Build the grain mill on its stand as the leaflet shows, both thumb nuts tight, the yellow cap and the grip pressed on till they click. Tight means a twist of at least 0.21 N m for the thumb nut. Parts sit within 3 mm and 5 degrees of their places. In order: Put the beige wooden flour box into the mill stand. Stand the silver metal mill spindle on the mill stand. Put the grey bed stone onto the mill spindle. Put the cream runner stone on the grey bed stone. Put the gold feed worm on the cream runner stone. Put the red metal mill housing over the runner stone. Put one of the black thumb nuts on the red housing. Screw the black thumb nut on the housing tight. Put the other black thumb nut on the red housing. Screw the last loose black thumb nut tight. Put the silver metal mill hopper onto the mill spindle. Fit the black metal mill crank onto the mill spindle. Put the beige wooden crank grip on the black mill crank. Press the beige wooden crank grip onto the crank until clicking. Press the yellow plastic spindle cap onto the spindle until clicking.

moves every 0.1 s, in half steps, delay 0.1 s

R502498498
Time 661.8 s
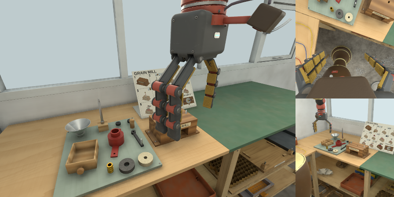C523 R523536311499600501573500568132e564402239

B502499500
B508497500
B517494500
B525491500
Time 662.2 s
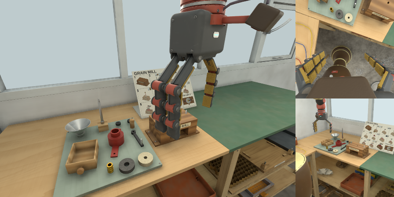C523 R522536313499600501573500568132e562402243

B531488500
B536486500
B539485500
R505494497 B540485500
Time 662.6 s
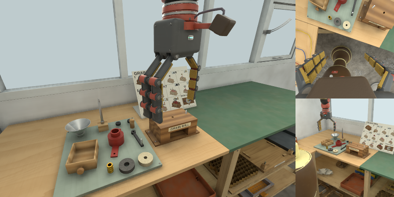C523 R516537328500600500573500568132e557402256

B538485500
B535486501
B529489501
B522492500
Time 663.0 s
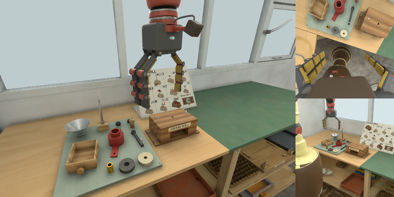C523 R510537342499600500573500568132e552402270

B514495500
hold
hold
hold
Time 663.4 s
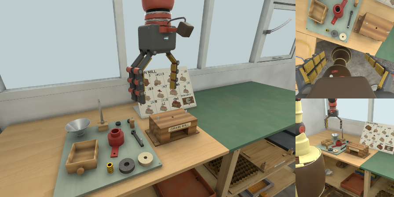C523 R509536345499600500573500568132e550402273

hold
hold
hold
hold
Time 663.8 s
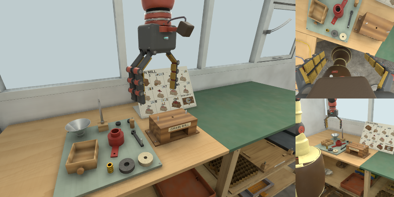C523 R509537345500600500573500568132e550402273

hold
hold
hold
hold
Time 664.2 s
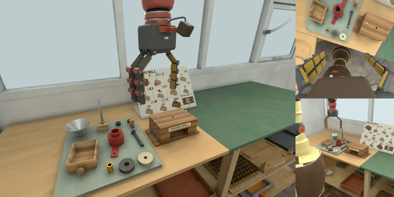C523 R509536345499600501573500568132e550402273

hold
hold
R500494498500500500460
R492478498500496500460
R476462497500490500460
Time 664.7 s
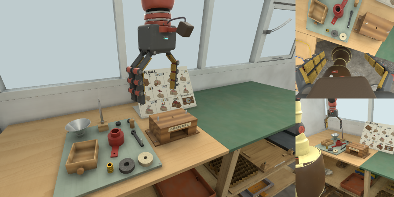C523 R509536345500600500573500568132e550402273

R442460496500482500500
R409472495500474500500
R385496495500468500500
R376516495500462502500
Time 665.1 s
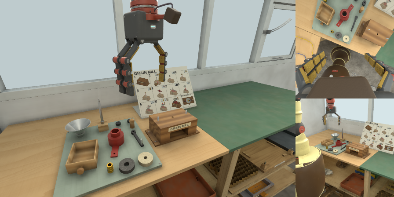C523 R495530344500600501562499578132e544403274

R377534493500456502500
R383546494500454502460
R389560493499454504460
R397572495499454504460
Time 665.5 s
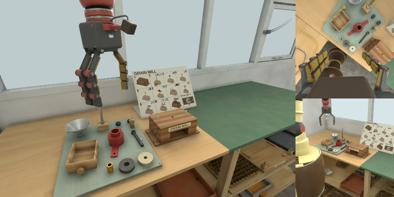C523 R470538343501600500536499593110e528411282

R407586495499452504460
R417596497500452502460
R431608496502454502460
R444612496501458504460
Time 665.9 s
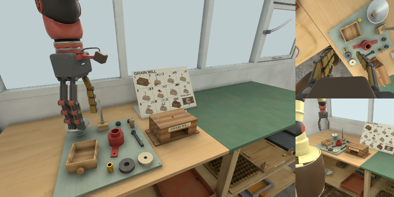C523 R451556342502600499504501600073e512424289

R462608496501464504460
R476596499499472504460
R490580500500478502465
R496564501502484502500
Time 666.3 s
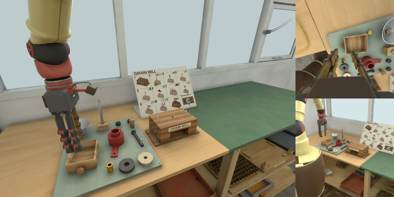C523 R443575341501600500482501598041e503434294

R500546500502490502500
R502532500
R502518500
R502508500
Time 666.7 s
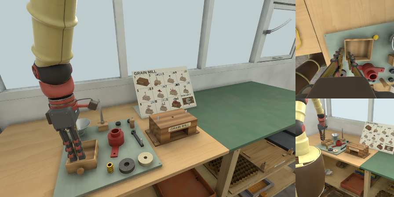C523 R442587341501600500475500597016e499441297

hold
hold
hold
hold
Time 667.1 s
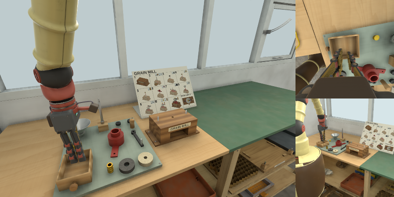C523 R441588341500600500475500597015e499441297

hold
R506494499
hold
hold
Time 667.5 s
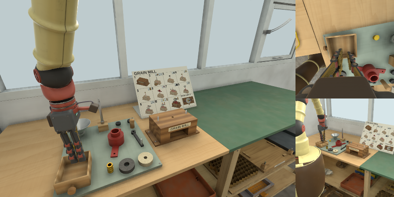C523 R442587341500600500475500597015e499441297

hold
R502488488500498500500
R503482474500496500500
R504480452500494502500
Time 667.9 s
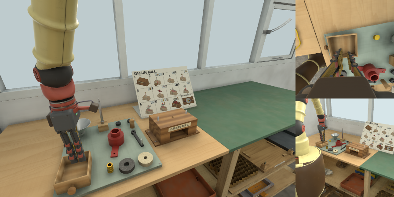C523 R442586340500600500474500597015e499441296

R505488438500492500500
R504494442500492500500
R504500452500494500500
R504504470
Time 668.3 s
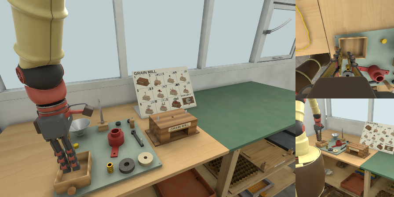C523 R442585329500600501469500595016e499436290

R502506480500498500500
R504504489
R503502495
hold
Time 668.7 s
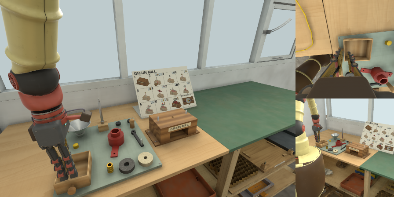C523 R442586325500600501468499595016e499436288

hold
hold
R502518498
R500536498
R500540498
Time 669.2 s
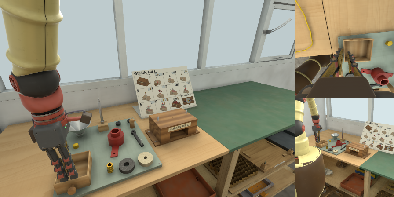C523 R442590325500600500468500595016e497439289

R500524500
R502510498
R504504499500500502484
hold
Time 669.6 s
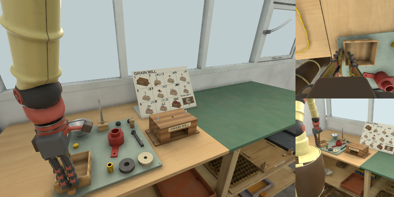C523 R442594325500600500468500595015e495441290

R504498501500500500500
R502496500
hold
hold
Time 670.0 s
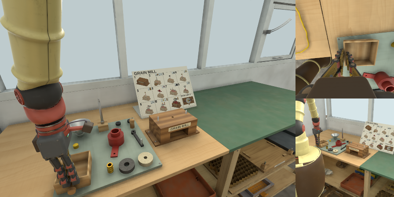C523 R442594325500600500468500595005e495441290

hold
hold
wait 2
R504474499
R510452502
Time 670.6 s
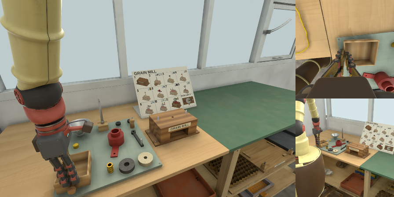C523 R442594325500600500468500595004e495441290

R529426508
R554416513
R579414521
R595422526500498500500
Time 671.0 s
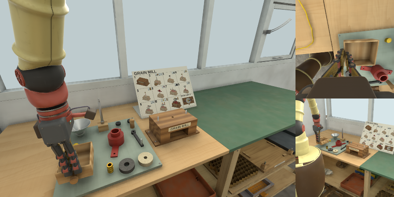C523 R447583326500600501468499595004e503432288

R607436528
R610444529498498498500
R616452530
R618458533500498498500
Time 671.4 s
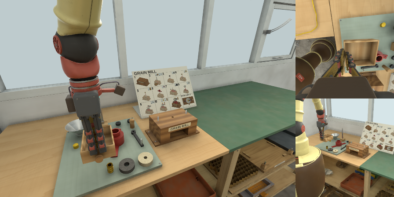C523 R470568333499600500467500594004e523418286

R622464531500498498500
R622470531
R624478532500498498500
R624486534
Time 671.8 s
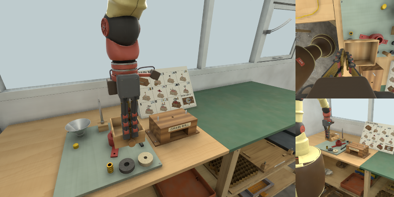C523 R491562339499600500466499594004e534413285

R624496532500498498500
R624502532500498498500
R624514532500498498500
R620524533501498496500
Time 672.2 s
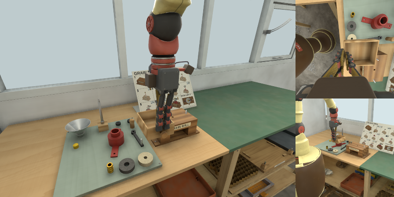C523 R518561347498600500464499593004e548410288

R614542530501498496500
R607558528
R593578523500498498500e527542577
R576590518e520554582
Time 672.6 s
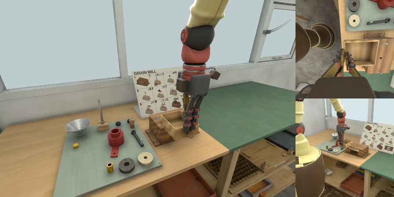C523 R541571353499600500463500593004e556416299

R549592510502498498500e511560576
R528584504e504558562
R512562500e496546548
R505544497e497534536
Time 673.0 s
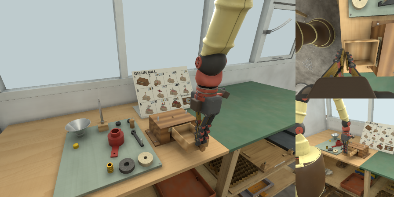C523 R549587356500600499463500593004e557424309

R503526496e495524525
R501514496
R500504498
hold
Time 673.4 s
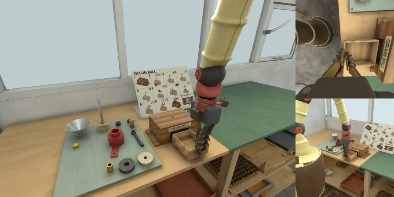C523 R550594356500600500462500593004e557429315

hold
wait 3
R497496495
hold
hold
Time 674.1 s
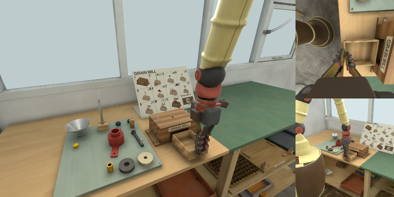C523 R550594356500600500462500593004e557429315

hold
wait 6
R500496502
R499498506
R498498508
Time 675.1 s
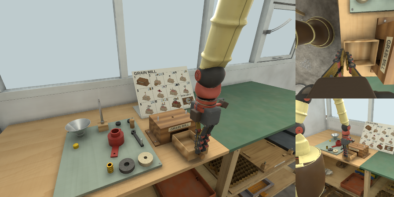C523 R550594356500600500462500593004e557429315

R496496507
R496494507
R496496507
R498498508
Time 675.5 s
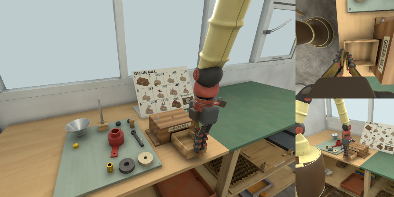C523 R549595358500600500462500593004e556430315

R496496507
R496496507
R496496507
R497496505
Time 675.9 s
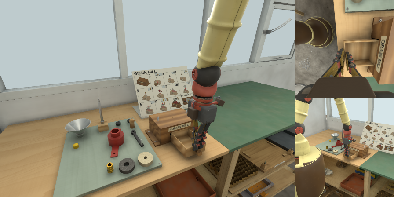C523 R549595360500600500462500593004e556431316

R497496504
R498496502
hold
hold
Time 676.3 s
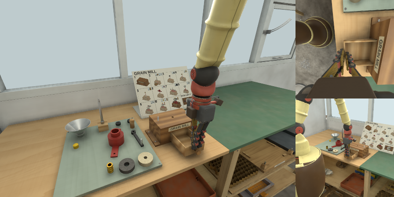C523 R548595362500600500462500593004e556431317

hold
R493496515
R485496534
R480496547
R480498549
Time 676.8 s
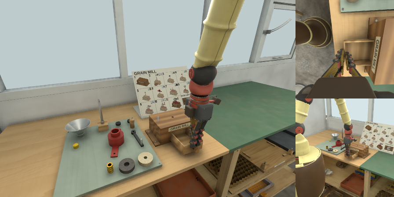C523 R547595365500600500462500593004e555432318

R482496547
R483496543
R484496536
R489498524
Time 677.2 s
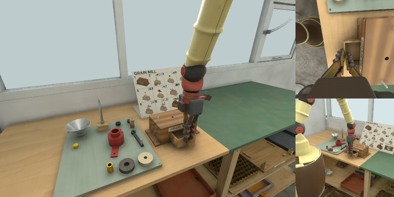C523 R542595376500600500462500593004e553436323

R493496515
R497496505
R498496500
hold
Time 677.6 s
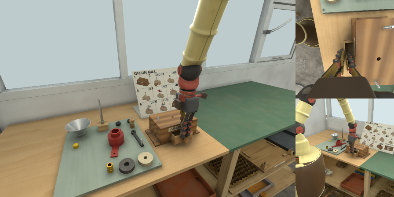C523 R541595379500600500462500593004e552437323

hold
R500496498500498500510
hold
hold
hold
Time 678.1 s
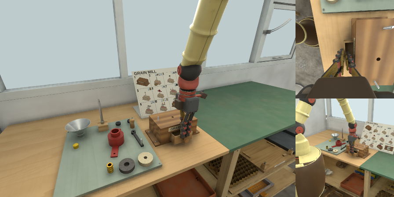C523 R541595379500600500462500592004e552437324

hold
hold
hold
hold
R498484498
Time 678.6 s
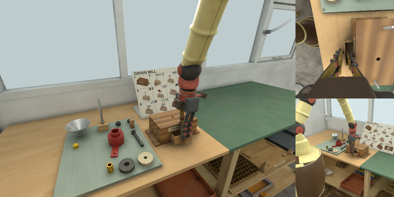C523 R541595379500600500462500592016e552437323

R501472496
R505464487
R510470473
R514480462
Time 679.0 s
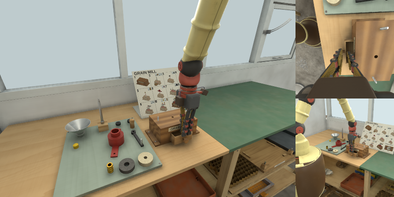C523 R541590378500600500462500592016e553434321

R515490456
R518498453
R518500455
R515510458
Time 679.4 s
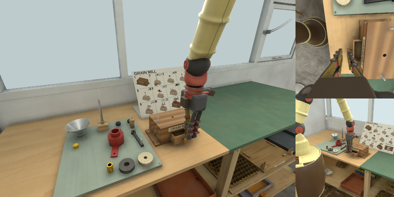C523 R545589368500600500461500592016e555430316

R511522468
R506536479
R501540496
R493532515
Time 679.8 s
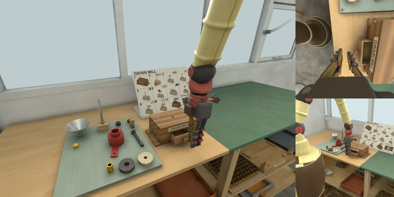C523 R547596365500600500462500592016e555433319

R488520528
R485504534
R486498530
R488494528
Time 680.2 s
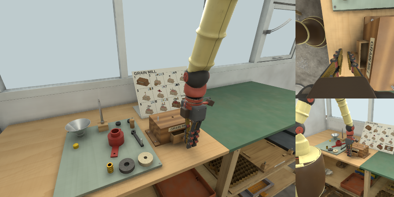C523 R544599371500600500462500592016e553437322

R488496526
R491496523
R492498517
R494498509
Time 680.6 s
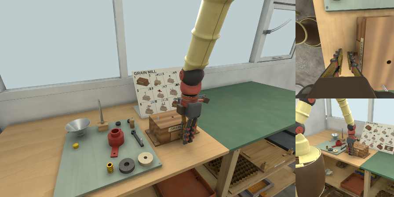C523 R542599376500600500462500592015e552439324

R497496504
hold
R500496500
hold
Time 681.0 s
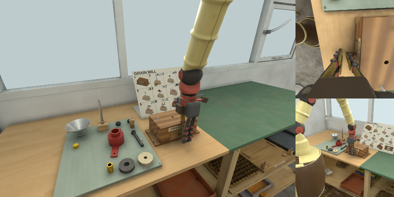C523 R542599377500600500462500592015e552439324

hold
hold
R502478490500502500518
R501454484
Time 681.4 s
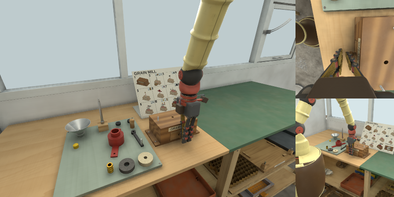C523 R542598376500600500462500592015e552439324

R492420488502512500500
R476400497500522500500
R452390513500534500500
R430396522498540500500
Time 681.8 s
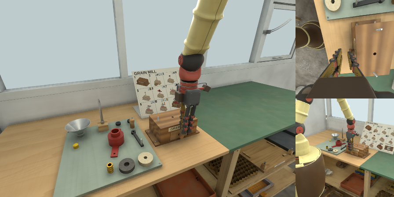C523 R539583376500600501471499596023e553430316

R410406530498546500500
R399416532498550500500
R391428533500554500500
R387436534500556500500
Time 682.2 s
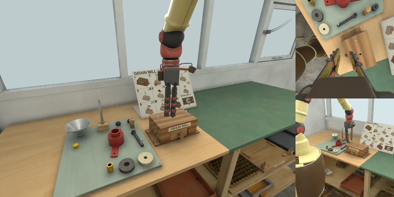C523 R521565382500600500504500600034e546423310

R382446535500556500500
R380452536500558500500
R378460538500558500500
R376466538502558502500
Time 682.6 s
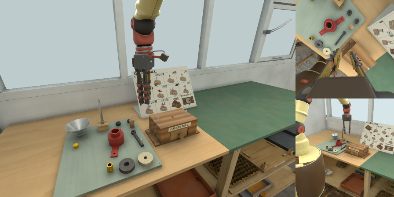C523 R493554390501600500547500588034e533427311

R376472538502556502500
R376476538502554502500
R376482538502550500500
R376488538502548500500
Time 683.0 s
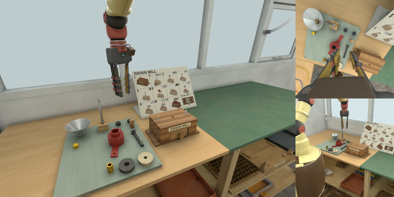C523 R471549397500600500574500568034e524434315

R387496534502540502500
R402502531502532502500
R424508523502524502500
R439510518502518502500
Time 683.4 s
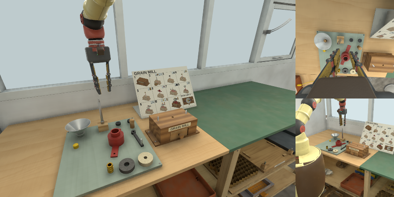C523 R446549404501600500590500544034e508454322

R461514512502512502500
R478516506
R491512502
R498506500
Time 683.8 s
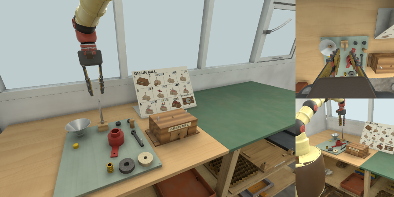C523 R440553406500600500592500539034e504462324

hold
hold
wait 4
R505496497
R507496497500502500500
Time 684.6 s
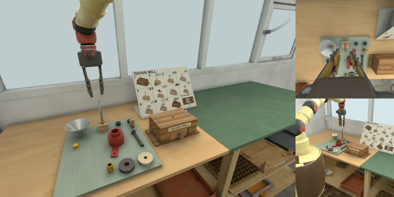C523 R440553406500600500592500539034e504462324

hold
hold
hold
R505518497
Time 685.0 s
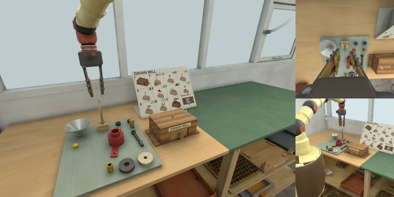C523 R440553406500600500592500539034e505462324

R509542498
R509570496
R504578499
R503572496500502500500
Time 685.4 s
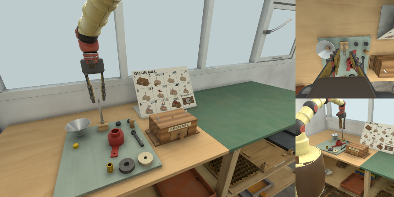C523 R441566406500600500592500538034e504467326

R503556496
R503534496
R505522495
R503510496
